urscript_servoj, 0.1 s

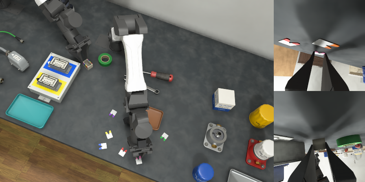R joints 76 29 102 1 97 6, 205 202 23, 30 68 -67, -92 40 -1, 26. L joints -31 32 99 3 91 1, 511 576 13, 61 38 -69, -53 85 0, 21. Camera 770 551 998, -46 -7 -88, -35 93 11
servoj([1.3197, 0.5063, 1.7867, 0.0166, 1.6923, 0.1019]) # right
rq_move(166) # right
servoj([-0.5457, 0.5544, 1.7307, 0.0533, 1.5829, 0.0116]) # left
rq_move(184) # left

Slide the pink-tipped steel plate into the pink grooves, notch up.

rq_move(200) # right
servoj([-0.5458, 0.5546, 1.7299, 0.0541, 1.5829, 0.0116]) # left
rq_move(197) # left
